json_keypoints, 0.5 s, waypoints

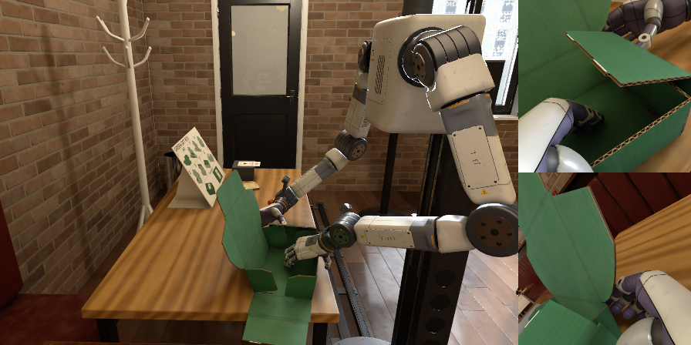R 400 -66 866, -20 96 -20, 98 21 2, 72, tips 16 3 125, 21 91 125, 4 90 125, -13 91 122, -27 92 108. L 286 55 820, -10 -33 -94, -94 35 -3, 96, tips 16 8 123, 21 -106 124, 3 -106 125, -12 -108 121, -29 -104 102. Base. Camera 416 941 1413, 2 -94 -33, -100 -2 0
{"right": {"points": [424.2, -181.6, 889.7, 355.3, -75.8, 865.4, 445.4, -56.9, 867.0], "thumb": [15.9, 3.4, 124.7], "index": [21.0, 91.0, 125.3], "middle": [4.1, 89.9, 125.4], "ring": [-12.8, 90.8, 121.6], "little": [-27.4, 92.0, 108.0]}, "left": {"points": [297.4, 95.4, 932.4, 231.4, 75.4, 818.3, 340.1, 35.0, 821.5], "thumb": [15.8, 7.7, 122.6], "index": [21.2, -106.2, 124.0], "middle": [3.2, -105.7, 125.3], "ring": [-12.0, -107.8, 121.3], "little": [-28.5, -104.4, 102.2]}, "base": [0.0, 0.0, 0.000]}

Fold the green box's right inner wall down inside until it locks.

{"right": {"points": [399.7, -172.0, 893.7, 341.3, -65.0, 864.8, 411.6, -49.6, 869.8], "thumb": [15.4, 14.0, 125.1], "index": [20.9, 83.8, 126.3], "middle": [4.1, 86.4, 125.4], "ring": [-12.8, 84.8, 121.6], "little": [-27.4, 87.0, 108.9]}, "left": {"points": [302.3, 97.9, 905.1, 222.7, 81.8, 799.4, 330.6, 41.7, 787.6], "thumb": [16.1, 8.3, 122.7], "index": [20.9, -104.8, 124.9], "middle": [-3.7, -112.2, 125.3], "ring": [-17.0, -84.7, 125.3], "little": [-28.4, -104.6, 102.4]}, "base": [0.0, 0.3, 0.000]}
